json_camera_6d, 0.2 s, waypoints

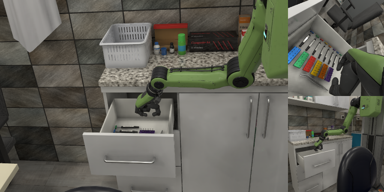R 28 84 1415, 34 69 64, -90 5 43, 12, tips 17 28 106, 17 66 108, 6 43 74, -10 40 66. Camera 943, -8 -86 -51
{"arm": {"position": [0.028, 0.084, 1.415], "rotation": [-0.261, 0.720, -0.643, -0.903, 0.053, 0.426], "gripper": 0.012, "thumb": [0.017, 0.028, 0.106], "index": [0.017, 0.066, 0.108], "middle": [0.006, 0.043, 0.074], "ring": [-0.010, 0.040, 0.066]}}

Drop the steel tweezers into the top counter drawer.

{"arm": {"position": [0.028, 0.083, 1.415], "rotation": [-0.261, 0.719, -0.644, -0.902, 0.056, 0.428], "gripper": 0.012, "thumb": [0.017, 0.028, 0.106], "index": [0.017, 0.066, 0.107], "middle": [0.006, 0.043, 0.074], "ring": [-0.010, 0.040, 0.066]}}
